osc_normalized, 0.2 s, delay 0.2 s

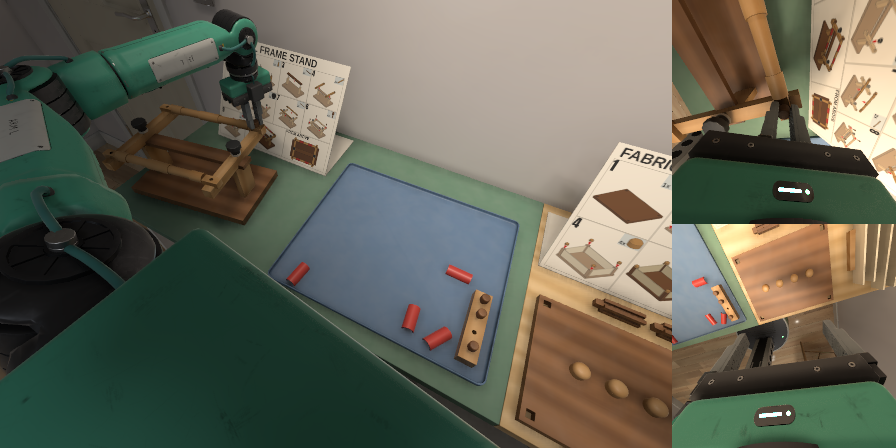R 461 -319 388, 0 0 -100, 0 -100 0, 110. L 541 627 177, -2 1 -100, 99 -13 -2, 16. Base. Head 37 53. Camera 114 45 648, 48 36 -80, 60 -80 0

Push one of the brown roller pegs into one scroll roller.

[0.000, 0.000, 0.000, 0.000, 0.000, 0.000, -1.00, 0.000, 0.000, -0.003, -0.005, -0.001, 0.000, 0.49, 0.000, 0.000, 0.000, 0.000, 0.000]
